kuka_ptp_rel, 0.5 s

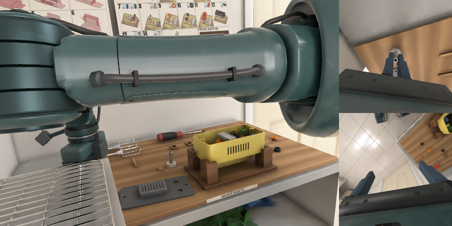R joints 133 14 -101 80 -49 98 -115, 416 -27 1236, 0 0 -100, 0 100 0, 110. L joints 82 123 -95 102 -88 77 68, 164 627 930, 0 0 -100, 100 0 0, 10. Torso joints 410. Base. Camera -270 352 1213, 95 18 -25, 16 -98 -9

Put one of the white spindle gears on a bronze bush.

R: PTP_REL {A1 -0.15, A2 0.09, A3 -0.08, A4 0.34, A5 -0.12, A6 -0.29, A7 0.12}
L: PTP_REL {A1 0.84, A2 -0.71, A3 9.79, A4 10.67, A5 0.97, A6 9.59, A7 -1.71}
L: GRIP(0.0)
SET_torso({t1 2.2})
